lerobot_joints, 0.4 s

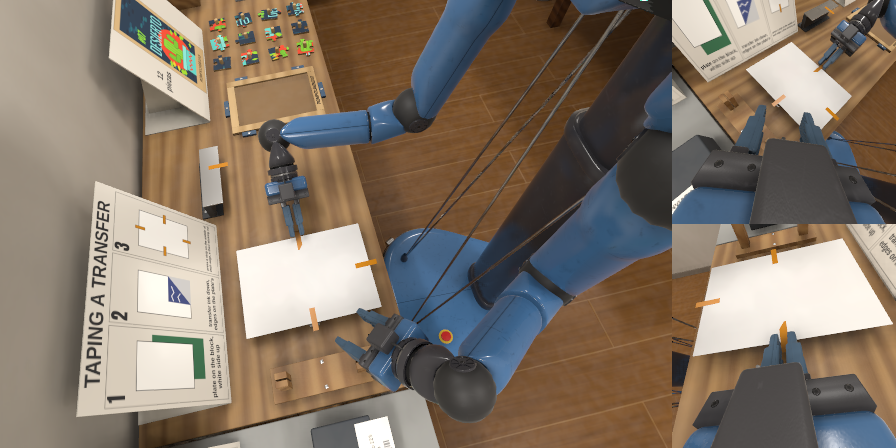R joints 4 10 81 54 -96 -93, 492 -67 44, -3 81 -59, 100 4 0, 11. L joints 32 -11 135 51 -105 -58, 407 223 198, 51 -57 -64, -75 -67 0, 50. Torso joints 692. Base. Camera 427 371 883, -3 -46 -89, -98 18 -6
{"right_j1.pos": 4.4, "right_j2.pos": 10.4, "right_j3.pos": 80.8, "right_j4.pos": 54.0, "right_j5.pos": -95.9, "right_j6.pos": -93.2, "right_grip.pos": 12, "left_j1.pos": 32.3, "left_j2.pos": -10.9, "left_j3.pos": 135.1, "left_j4.pos": 51.5, "left_j5.pos": -104.7, "left_j6.pos": -57.8, "left_grip.pos": 53, "t1.pos": 692.3, "forward.pos": 0.0, "left.pos": 0.0, "turn_left.pos": 0.0}

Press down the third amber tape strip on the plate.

{"right_j1.pos": 4.3, "right_j2.pos": 10.3, "right_j3.pos": 81.2, "right_j4.pos": 54.0, "right_j5.pos": -96.1, "right_j6.pos": -93.0, "right_grip.pos": 28, "left_j1.pos": 32.4, "left_j2.pos": -10.9, "left_j3.pos": 135.1, "left_j4.pos": 51.5, "left_j5.pos": -104.7, "left_j6.pos": -57.8, "left_grip.pos": 53, "t1.pos": 692.3, "forward.pos": -0.2, "left.pos": 0.0, "turn_left.pos": 0.0}
